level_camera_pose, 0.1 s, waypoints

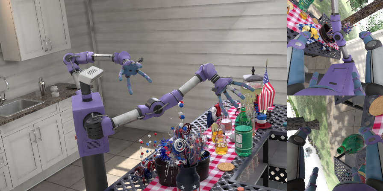R 507 703 2059, 61 67 -43, 3 52 86, 195, tips 0 -110 179, 110 0 179, 0 110 179, -110 0 179. L -111 585 2363, 30 42 -86, 39 -87 -29, 195, tips 0 110 179, 110 0 179, 0 -110 179, -110 0 179. Camera 1056, -3 28 96, 100 9 0
R627676765561567457503552586195t500500500i500500500m500500500r500500500 L472646841530542414539413471195t500500500i500500500m500500500r500500500

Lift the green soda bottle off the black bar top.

R627677766561567457503552585195 L472646841530542414538413470195
